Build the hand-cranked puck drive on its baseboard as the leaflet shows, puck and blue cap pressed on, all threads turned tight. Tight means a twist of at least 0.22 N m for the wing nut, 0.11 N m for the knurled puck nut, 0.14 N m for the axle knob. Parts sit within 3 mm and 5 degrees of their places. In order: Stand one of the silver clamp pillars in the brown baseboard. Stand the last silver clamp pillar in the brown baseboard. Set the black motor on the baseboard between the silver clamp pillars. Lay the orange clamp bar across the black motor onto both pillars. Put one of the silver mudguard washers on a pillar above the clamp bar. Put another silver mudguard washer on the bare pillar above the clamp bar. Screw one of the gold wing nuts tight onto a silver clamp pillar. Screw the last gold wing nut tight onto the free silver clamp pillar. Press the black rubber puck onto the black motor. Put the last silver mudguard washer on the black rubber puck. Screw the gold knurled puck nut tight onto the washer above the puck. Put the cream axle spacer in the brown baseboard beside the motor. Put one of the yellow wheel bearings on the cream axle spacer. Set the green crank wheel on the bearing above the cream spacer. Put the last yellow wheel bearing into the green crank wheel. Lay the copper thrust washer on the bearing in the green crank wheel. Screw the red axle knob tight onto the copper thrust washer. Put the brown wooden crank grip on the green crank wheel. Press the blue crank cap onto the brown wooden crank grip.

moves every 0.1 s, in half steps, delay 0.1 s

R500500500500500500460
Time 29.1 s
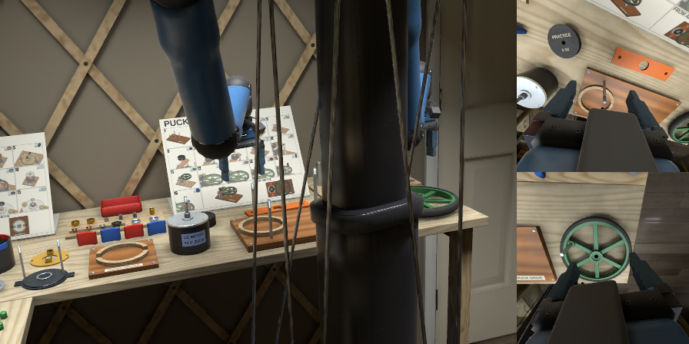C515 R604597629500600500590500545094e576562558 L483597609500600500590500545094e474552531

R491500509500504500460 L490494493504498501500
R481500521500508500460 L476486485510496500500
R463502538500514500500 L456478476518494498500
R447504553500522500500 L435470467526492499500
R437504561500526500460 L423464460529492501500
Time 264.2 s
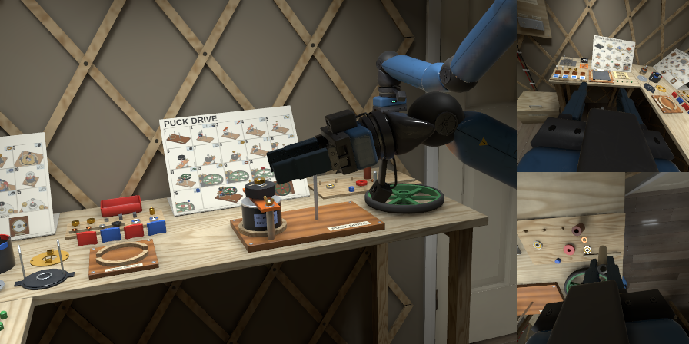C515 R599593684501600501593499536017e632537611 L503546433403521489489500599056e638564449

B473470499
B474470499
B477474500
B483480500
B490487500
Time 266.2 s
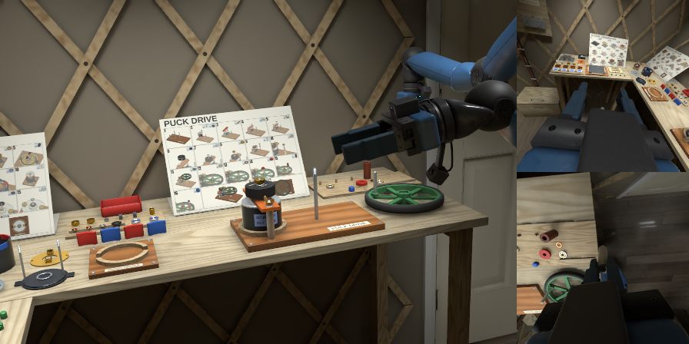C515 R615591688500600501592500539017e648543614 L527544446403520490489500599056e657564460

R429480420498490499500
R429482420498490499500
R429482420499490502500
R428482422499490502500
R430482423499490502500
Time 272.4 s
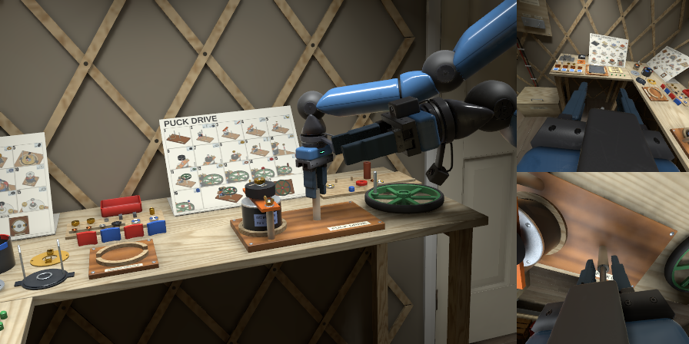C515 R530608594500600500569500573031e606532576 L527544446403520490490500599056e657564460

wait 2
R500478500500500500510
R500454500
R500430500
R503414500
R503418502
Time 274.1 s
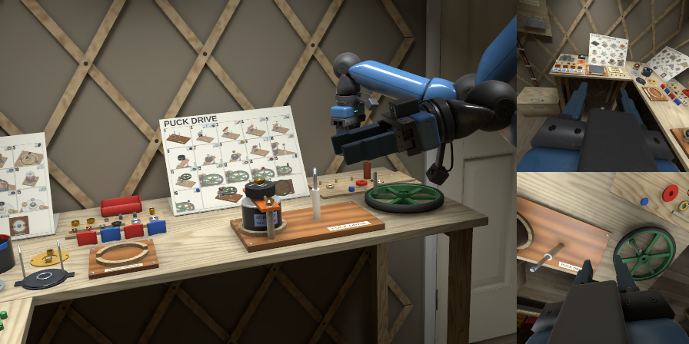C515 R559589623499600500567501574041e628548586 L527544446403520490490500599056e657564460

R571524573
R571524573
R574524572500498500500
R572522571
R571522570
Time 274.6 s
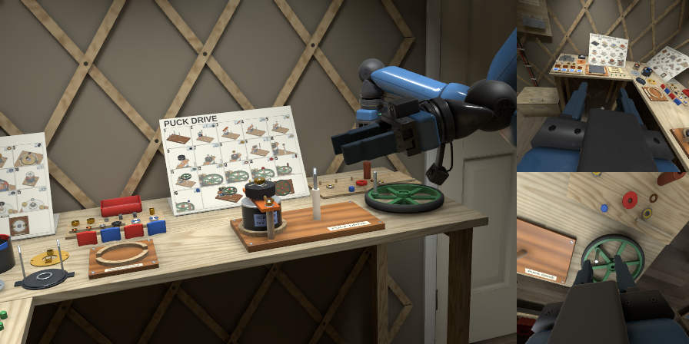C515 R579596643499600500566501575041e639552592 L527544446403520490490500599056e657564460

R571522573
R571524573501498498500
R572524571
R571522573
R571522573
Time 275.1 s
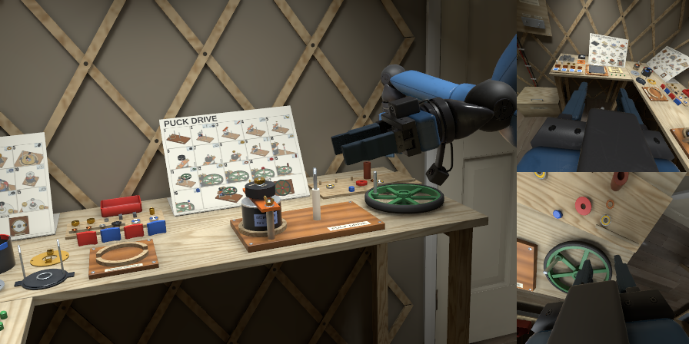C515 R599603663500600500566501575041e646552599 L527544446403520490490500599056e657564460

R571522573502498501500
R569522569
R562520561
R545514544501500498500
R529508528
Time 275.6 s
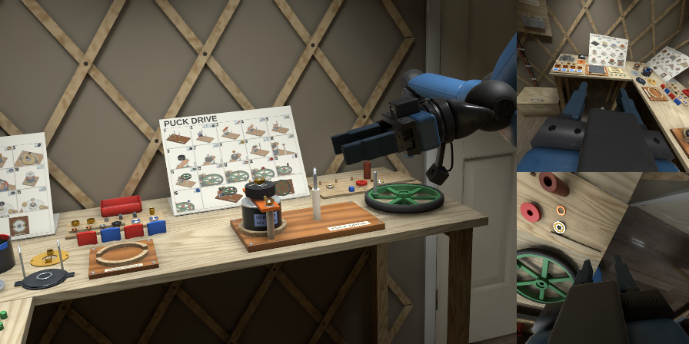C515 R616608680499600500565501576041e652548608 L527544446403520490490500599056e657564460

R516504516
R507502507
R503500502
hold
hold
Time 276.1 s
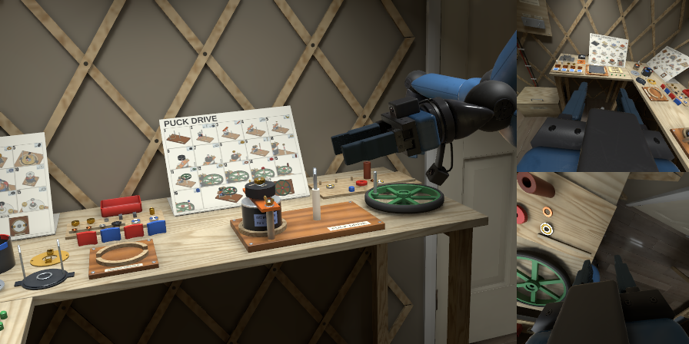C515 R619609683500600500565500576041e652547610 L527544446403520490490500599056e657564460

hold
B502502502
B509509508
B518517515
B525524521
B528528523
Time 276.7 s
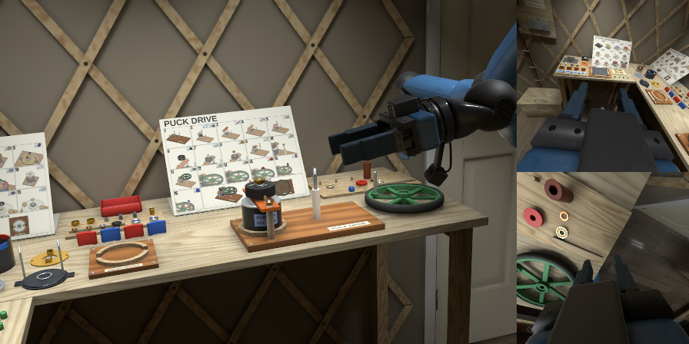C515 R608609679499600500563501578041e645547607 L524543439403520487486501599056e653564457

B527527523
B522522519
B514514513
B505505505
B504498503
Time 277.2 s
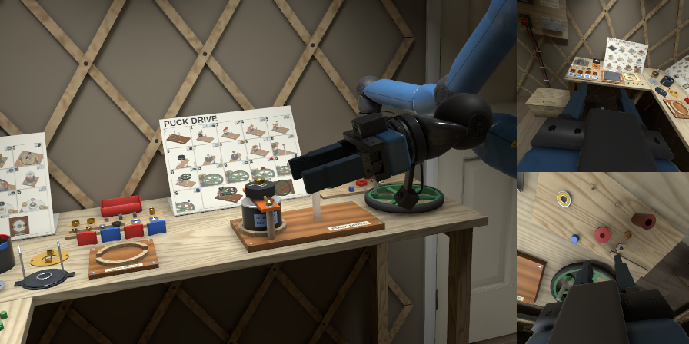C515 R578609664500600501557499582041e620547596 L511545419404521480480500598056e640564447

B510496506
B519497510
B527498513
B532498516
B534497518
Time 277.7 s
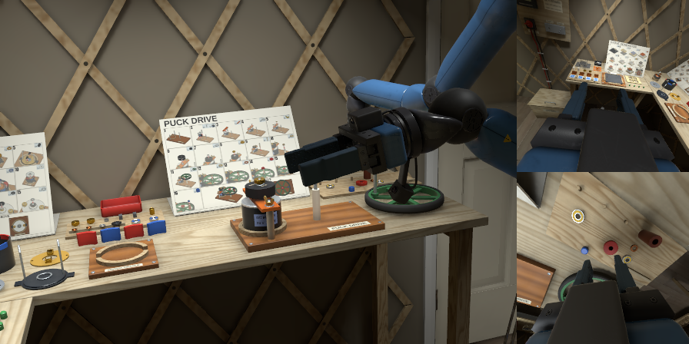C515 R563609666500600500554500584041e606547599 L505544419405520476476500597056e632564451

B532497517
B529497515
B524497513
B518497510
B510499506
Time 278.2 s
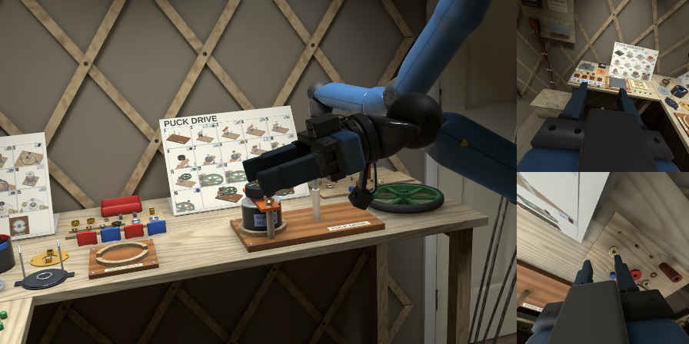C515 R539609666500600500549500587041e586547601 L495544416407520471470500595056e620564454

hold
hold
hold
hold
hold
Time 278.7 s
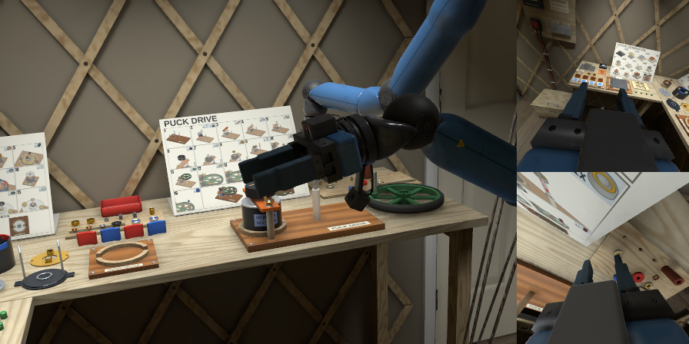C515 R538609665500600500549500587041e585547600 L495544415407520471470500595056e620564454

hold
hold
hold
hold
hold
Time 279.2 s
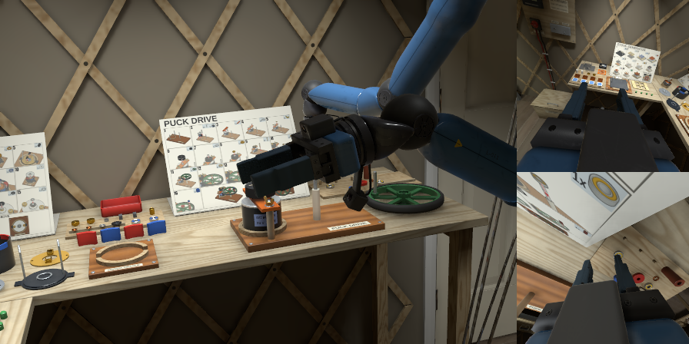C515 R537609665500600500549500587041e585547600 L494544415407520471470500595056e619564454

R511514505
R522530511
R534546517
R541554519500498500500
R534544514
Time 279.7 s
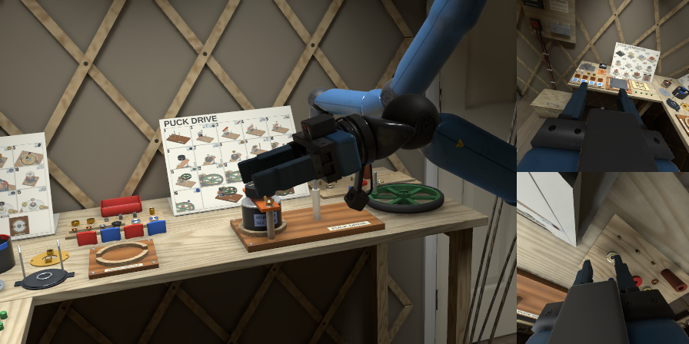C515 R544618668500600500548500588041e587548602 L494544415407520471470500595056e619564454

R520528509
R511514505
R506508502
hold
hold
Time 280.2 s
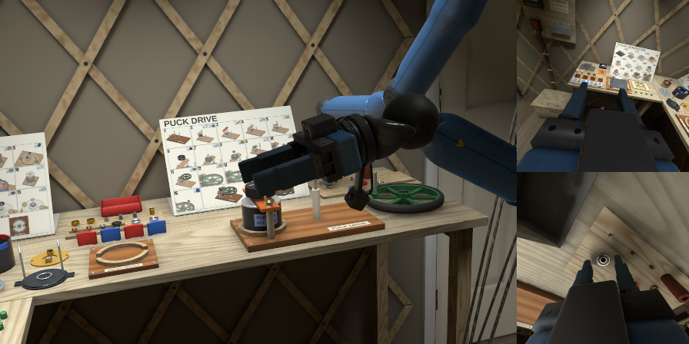C515 R548623670500600500548500588041e588547603 L495544415407520471470500595056e619564454

hold
hold
R500502500
R499506502
R499508502
R499508502
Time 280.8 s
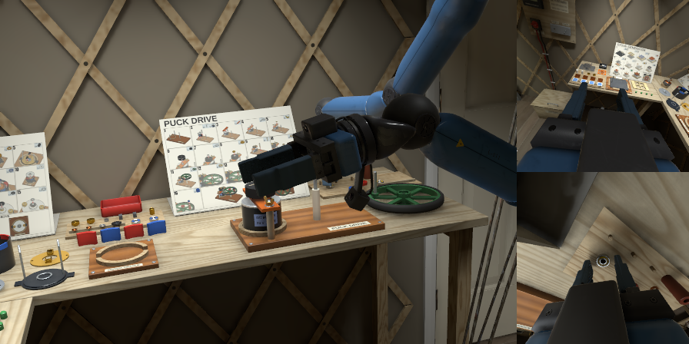C515 R547624670500600500548500588041e588547604 L495544415407520471470500595056e619564454

R500508500
R500506500
R502506501
R500506500
R501504498
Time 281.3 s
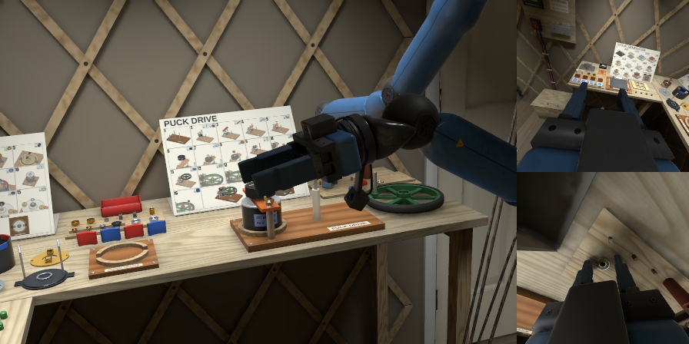C515 R547626670500600500548500588041e588546604 L495544415407520471470500595056e619564454

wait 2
R500500500500500500460
R500500500500500500460
R500498500500500500460
R500498500500500500465
R500500500
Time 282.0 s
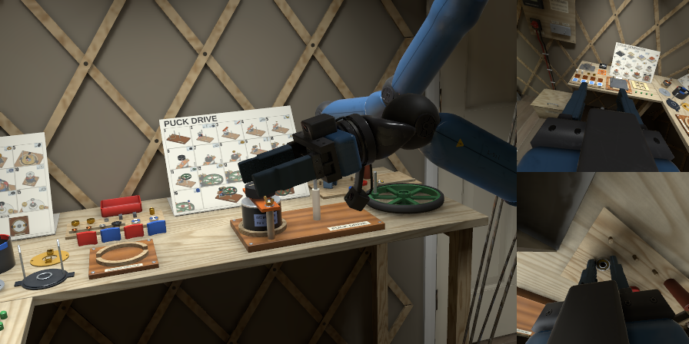C515 R547626670500600500548500588024e588546604 L495544415407520471470500595056e619564454

hold
hold
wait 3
R500478500
R500456500
R501450498
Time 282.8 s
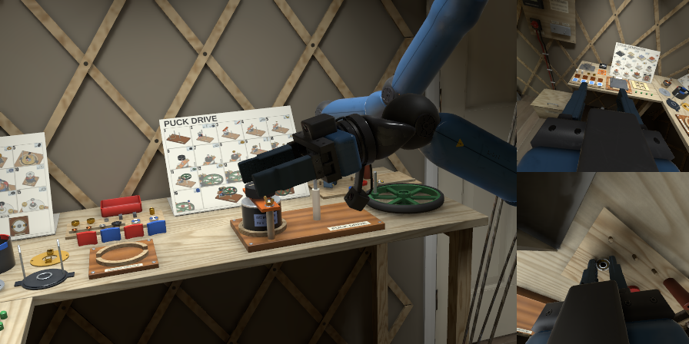C515 R547623670500600500548500588024e588547603 L495544415407520471470500595056e619564454

R501456498
R500474500
hold
hold
hold
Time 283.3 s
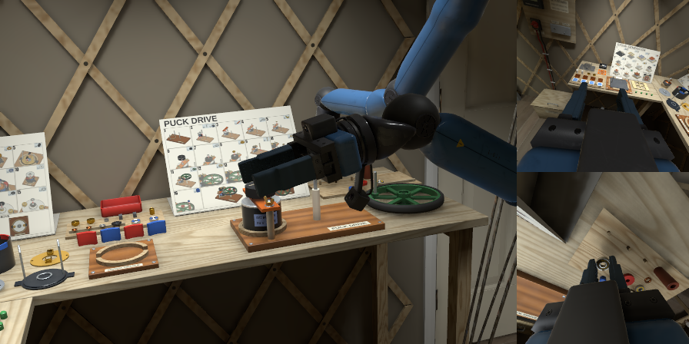C515 R547616670500600500548500588024e589548602 L495544415407520471470500595056e619564454

hold
hold
B497501500
B486503500
B470506500
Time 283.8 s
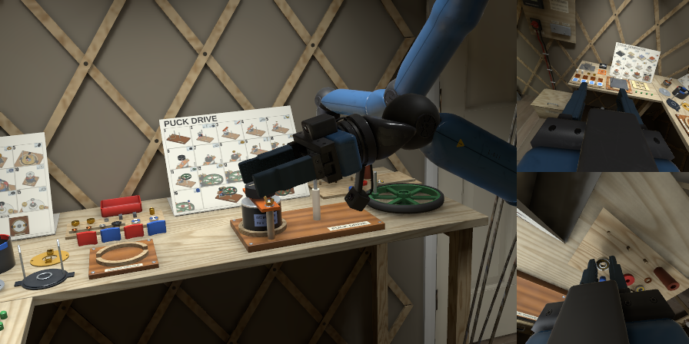C515 R549616670500600500548500588024e591548602 L496545415407521470470501595056e622564454

B457508500
B448510500
B445511500
R507496497 B447511500
B455509500
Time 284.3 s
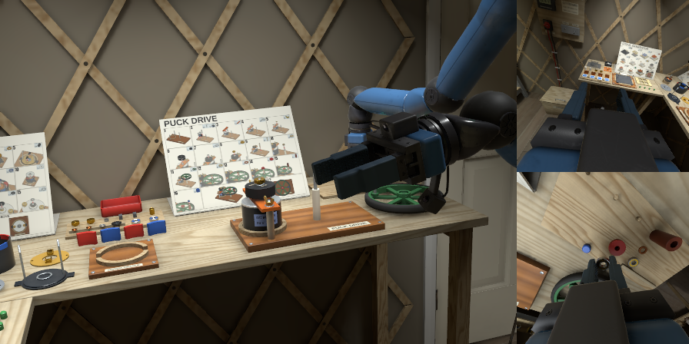C515 R574615661499600500548500588024e612548595 L522544406407520471470500595056e642564447

B466506500
B481504500
B494500500
B498494500
B494486500
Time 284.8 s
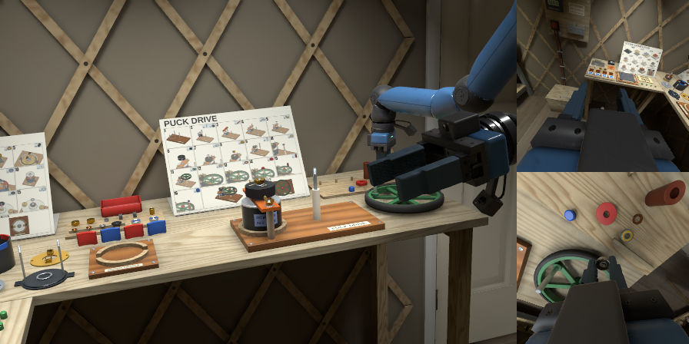C515 R586615658500600500548500588024e628548590 L533544402407520471470500595056e658564442

B487479500
B482473501
B479468501
B478465500
B478464500
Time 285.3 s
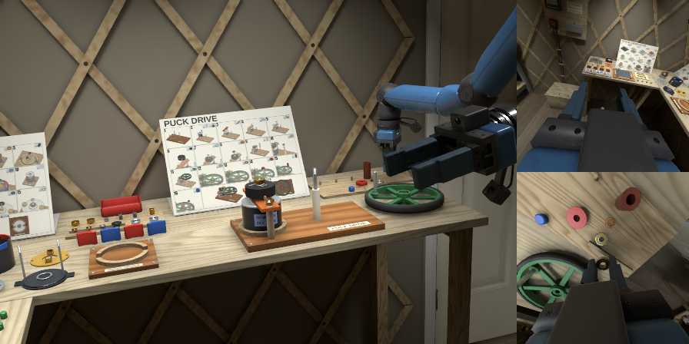C515 R598615672500600500548500588024e639548604 L545544417407520470470500595056e669564456

B479466501
B481469501
B484473500
B487479500
B491486500
